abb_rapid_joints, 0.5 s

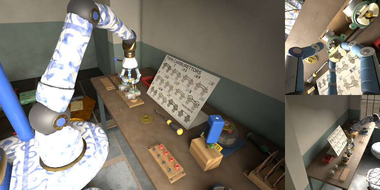R joints -27 29 9 89 -3 59 28, 480 287 1002, 2 5 -100, 99 15 3, 48, tips 0 -31 147, 29 16 147, -28 16 147. Torso joints 536. Base. Camera 114 -470 1410, 44 73 -52, 86 -51 2
MoveAbsJ [-27.4,29.1,8.6,89.3,-3.0,59.1,27.7], vmax, fine, tool0;
g_MoveTo 48.2;
Set_thumb [0.0,-31.2,146.7];
Set_index [28.6,15.8,147.1];
Set_middle [-28.2,16.0,146.6];
Set_torso [536.3];
Set_base [0.0,0.0,0.0];

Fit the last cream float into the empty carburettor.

MoveAbsJ [-27.2,30.0,8.4,90.3,-3.3,57.2,27.6], vmax, fine, tool0;
g_MoveTo 33.0;
Set_thumb [0.0,-31.8,146.1];
Set_index [23.1,14.9,145.6];
Set_middle [-22.0,14.6,145.4];
Set_base [0.0,0.1,0.0];
